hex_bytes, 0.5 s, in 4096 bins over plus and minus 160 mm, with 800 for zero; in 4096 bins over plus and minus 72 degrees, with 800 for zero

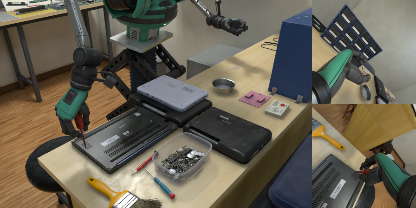R -233 488 673, 6 97 23, -65 22 -73, 10, tips 16 33 124, 24 58 125, 7 57 125, -10 43 56, -22 42 51. L 365 377 1314, -19 2 -98, -98 3 20, 42, tips 15 -18 124, 23 -75 126, 6 -75 125, -10 -40 66, -21 -39 60. Base. Camera 584, -1 51 86, 100 2 0

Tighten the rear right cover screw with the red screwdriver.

80C8108378067F9800FE781C8397ED7F87E97FA7F57EB7F38008008008008008008008008008008008008FE800800800800800800800800800800800800800800800800800800
